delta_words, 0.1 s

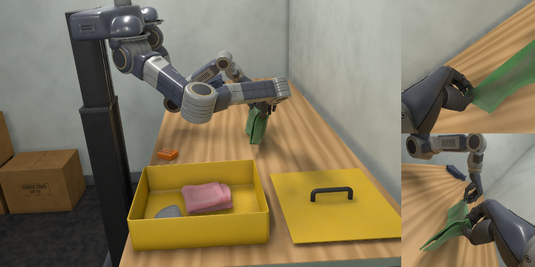R 197 478 1321, -2 92 38, -6 -38 92, 2, tips 18 42 122, 22 59 125, 4 58 124, -13 53 122, -28 55 109. L 186 512 1528, -1 100 0, -99 -1 -12, 1, tips 16 -42 122, 21 -59 125, 4 -56 125, -13 -52 121, -28 -54 110. Base. Camera 639, -3 38 93, 100 8 0

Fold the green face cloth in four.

R left 4 up 5 near 4 tipaway 1 ccw 1 close 2t499513495i499488496m501496498r500500500l500500500 L left 1 up 13 away 2 cw 1 tipright 1 close 1t501486494i499510497m500504498r500499500l500500500 B500500500
